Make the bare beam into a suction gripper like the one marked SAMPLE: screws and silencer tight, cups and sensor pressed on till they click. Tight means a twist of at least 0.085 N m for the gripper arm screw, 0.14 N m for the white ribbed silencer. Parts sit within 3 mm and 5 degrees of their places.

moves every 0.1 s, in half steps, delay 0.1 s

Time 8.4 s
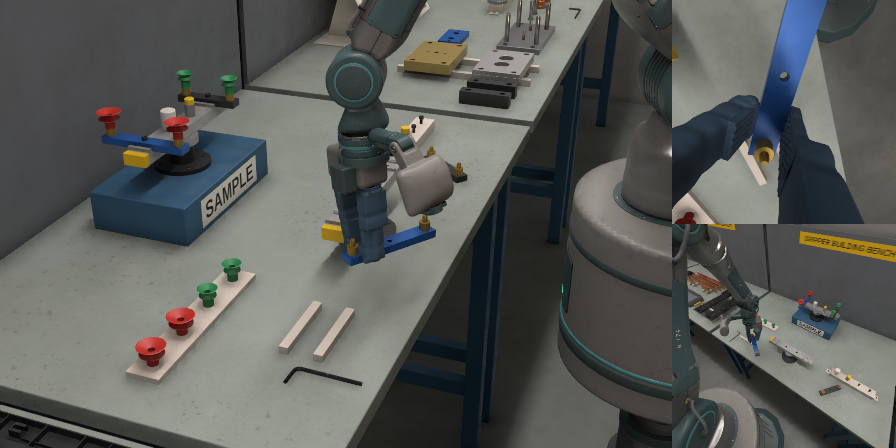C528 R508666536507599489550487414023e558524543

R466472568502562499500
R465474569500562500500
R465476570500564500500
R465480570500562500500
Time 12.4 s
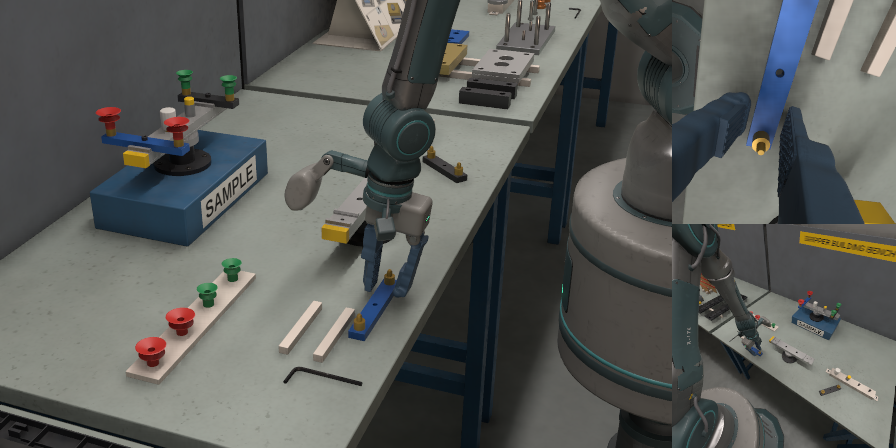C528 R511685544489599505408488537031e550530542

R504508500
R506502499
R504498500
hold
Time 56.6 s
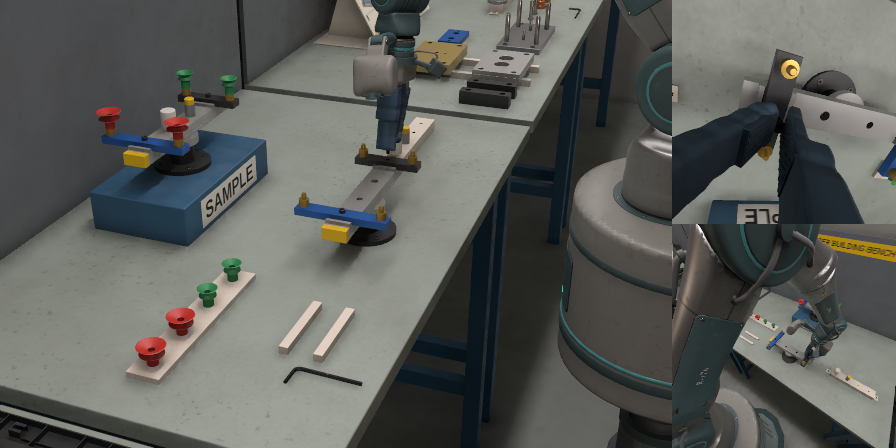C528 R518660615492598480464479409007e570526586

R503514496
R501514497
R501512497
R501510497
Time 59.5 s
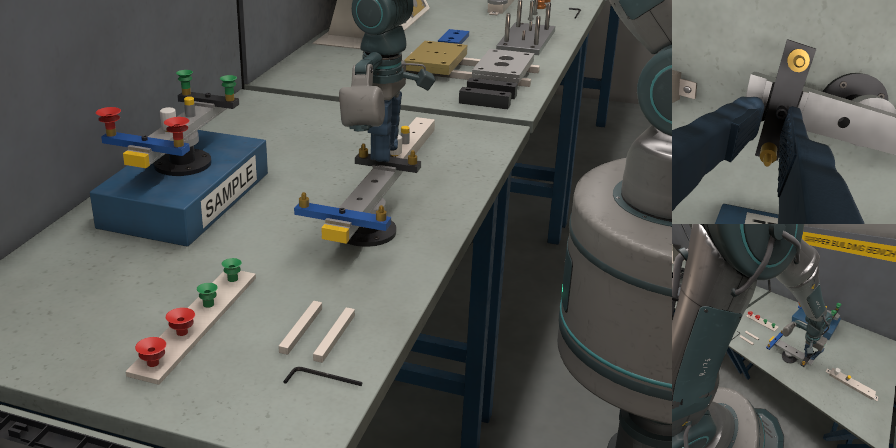C528 R515665617500600499463499407020e565527582

R525496483
R545496482
R539496492
R516498506
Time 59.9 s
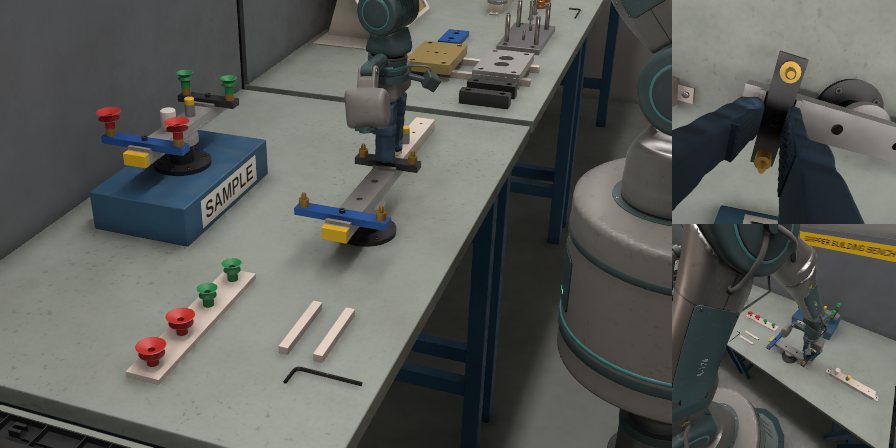C528 R519665614500600500463500407020e567525581

R486498513
R469498518
R465498519
R475498512
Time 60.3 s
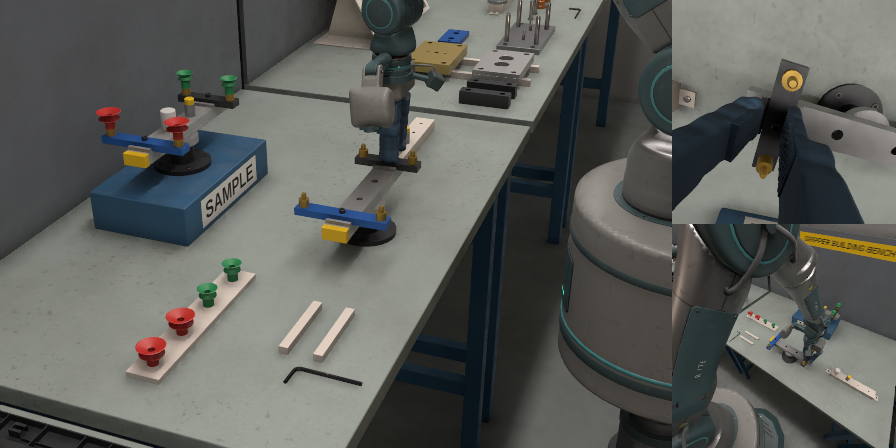C528 R519665615500600499463499407020e566526582

R485498501
R497498490
R524498481
R547496482
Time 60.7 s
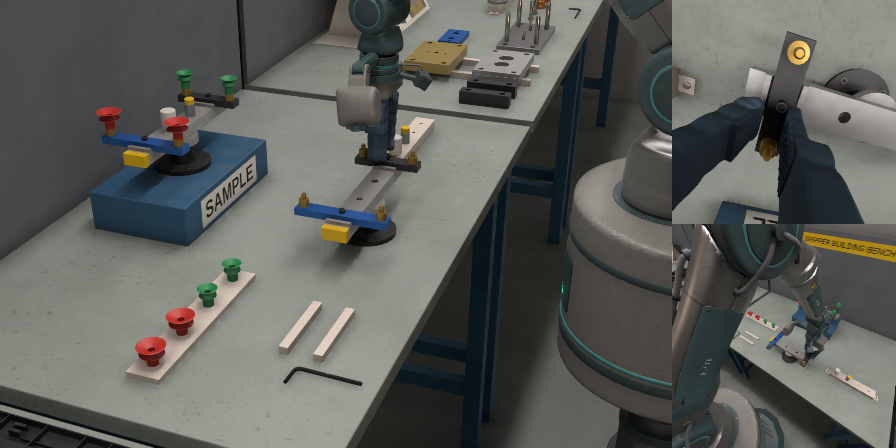C528 R515665616500600499463500407020e564527582

R539496494
R516498506
R485498514
R469498518
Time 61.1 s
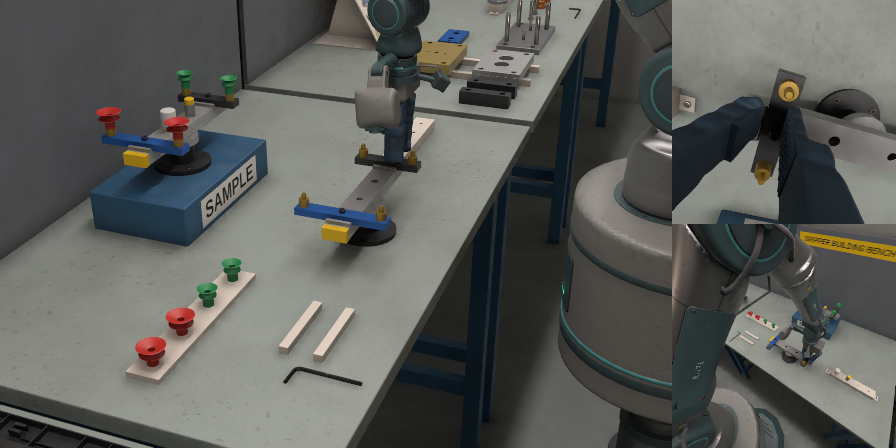C528 R522665614500600500463499407020e568524581

R465498519
R475498512
R485498501
R497498490
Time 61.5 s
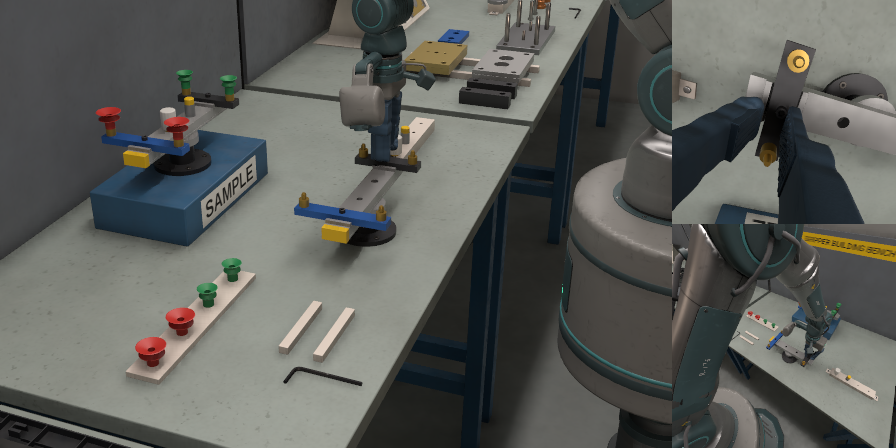C528 R516665617500600499463499407020e565527582

R524498481
R545496482
R539496494
R516498506
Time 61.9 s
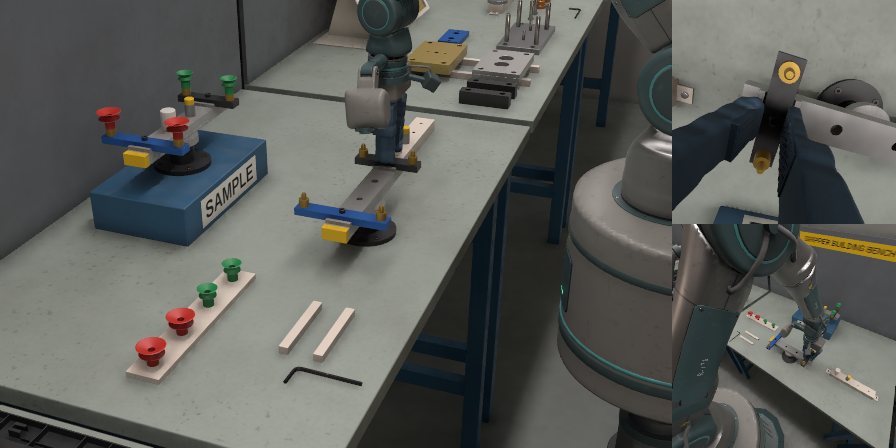C528 R519665614500600500463500407020e567525581

R486498513
R469498518
R465498519
R473498513
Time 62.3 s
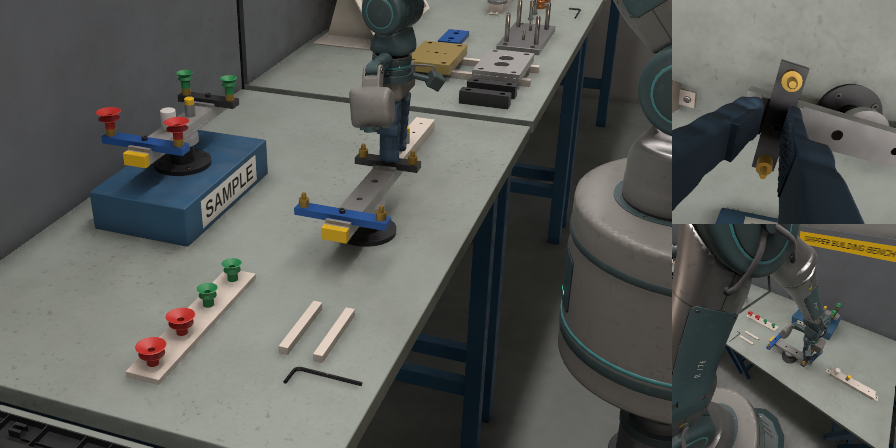C528 R519665615500600499463499407020e566526582

R485498501
R497498490
R524498481
R545496482
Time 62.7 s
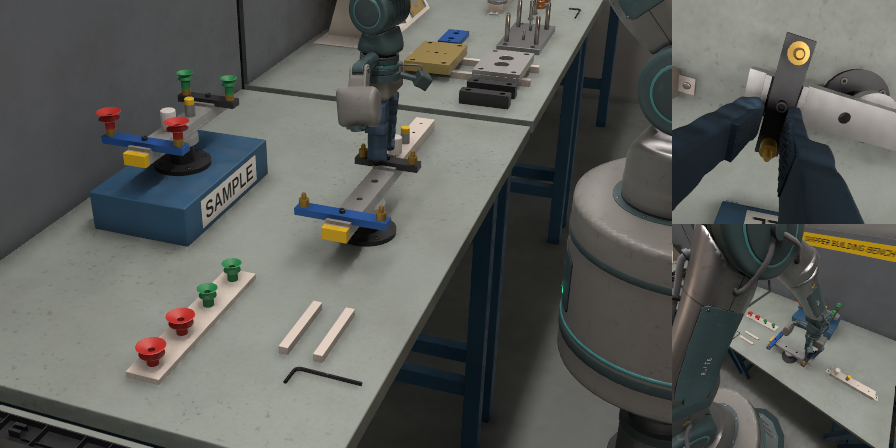C528 R515665616500600499463500407020e565527582

R539496494
R516498506
R486498513
R469498518
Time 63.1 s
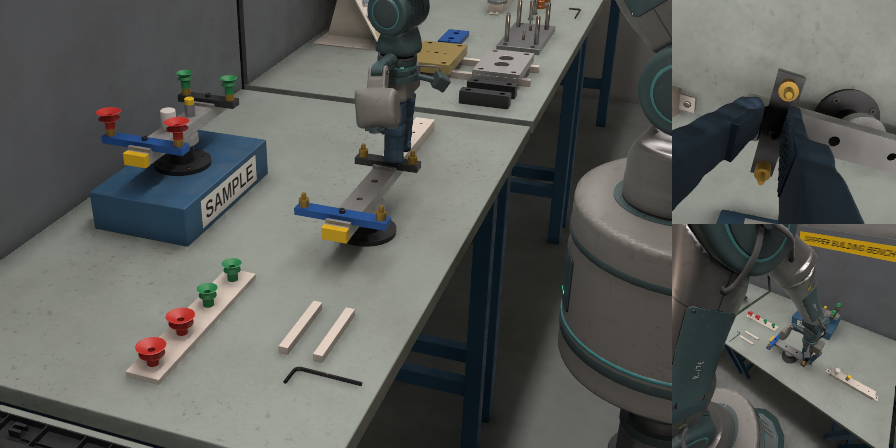C528 R522665614500600500463499407020e568524581

R464498518
R475498512
R485498501
R497498490
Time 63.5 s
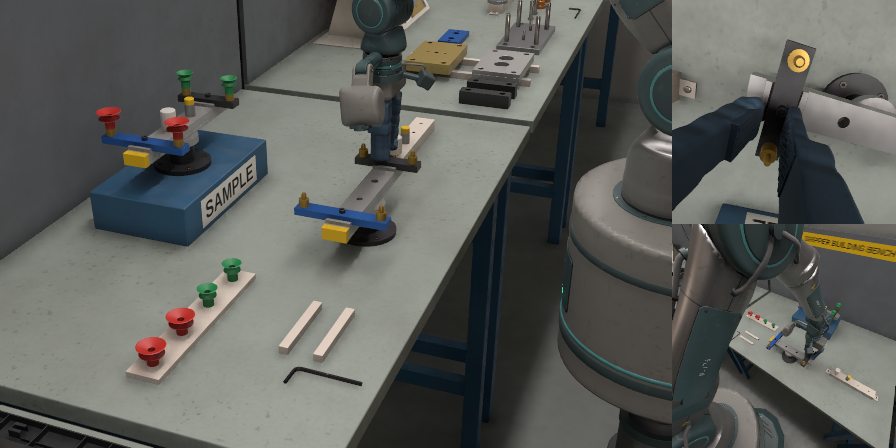C528 R516665617500600499463499407020e565527582

R524498481
R547496482
R539496494
R516498506
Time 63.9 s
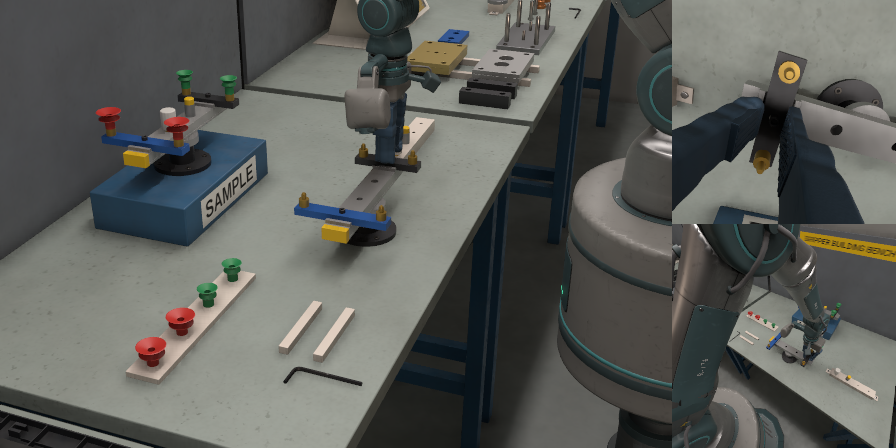C528 R519665614500600500463500407020e567525581

R485498514
R469498518
R464498518
R475498512
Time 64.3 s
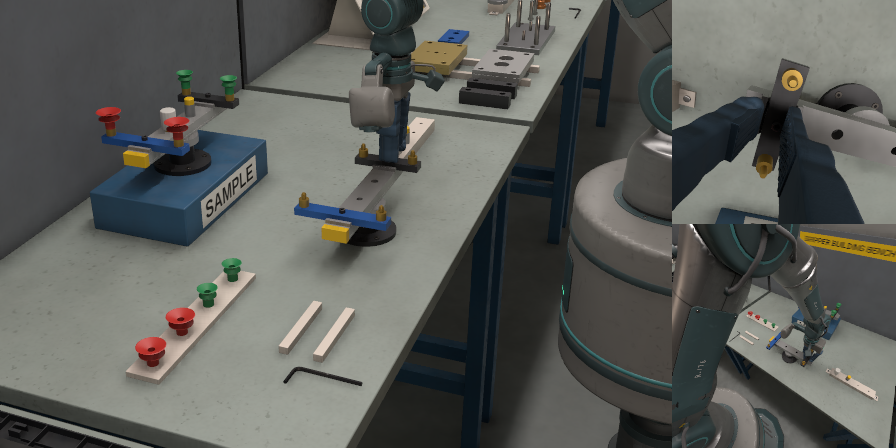C528 R518665615500600499463499407020e566526582

R487498500
R497498490
R523498482
R545496482
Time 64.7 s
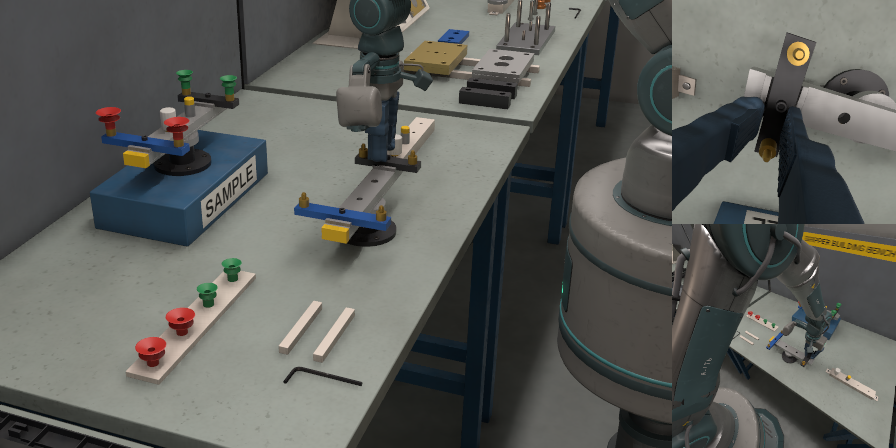C528 R515665616500600499463500407020e565527582

R539496494
R516498506
R486498513
R469498518
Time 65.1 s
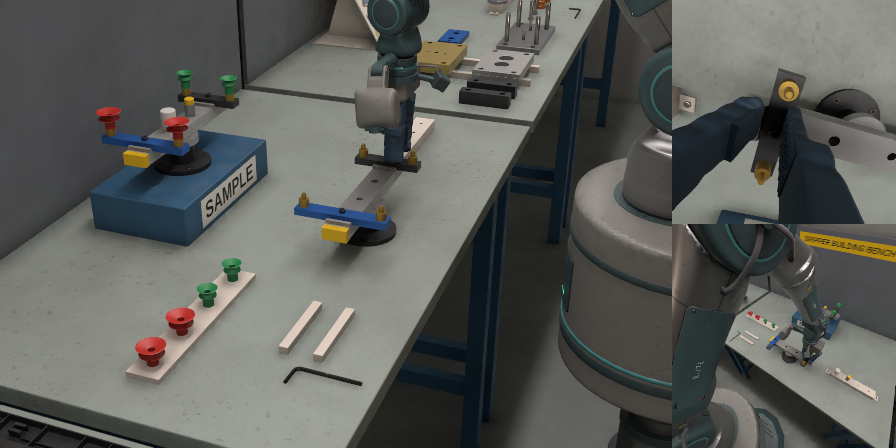C528 R522665614500600500463500407020e568525581

R465498519
R473498513
R485498501
R499498489
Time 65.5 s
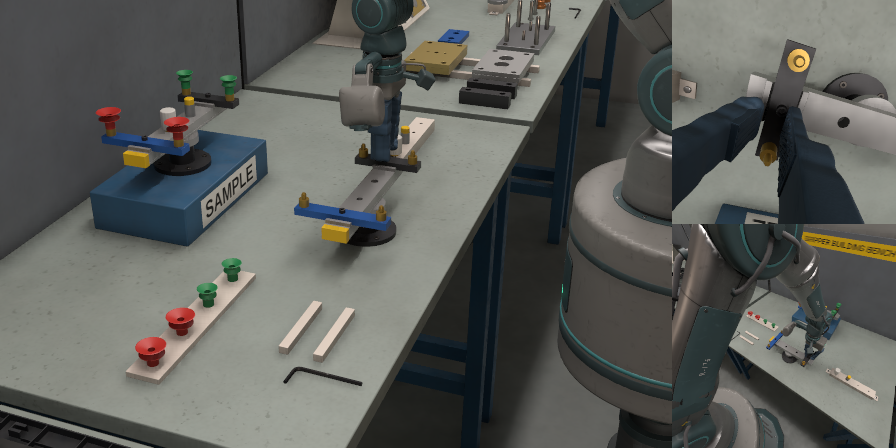C528 R515665617500600499463499407020e565527582

R524498481
R546496480
R537496489
hold
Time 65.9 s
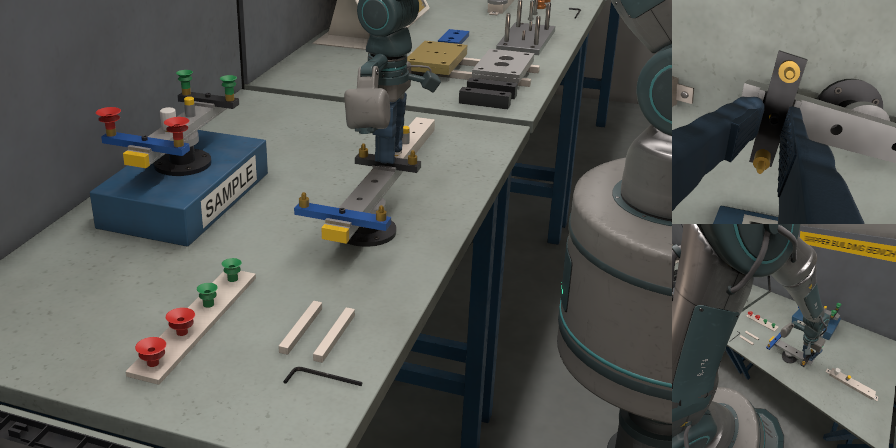C528 R519665614500600500463500407020e567525581

hold
hold
R504498503
R504496509
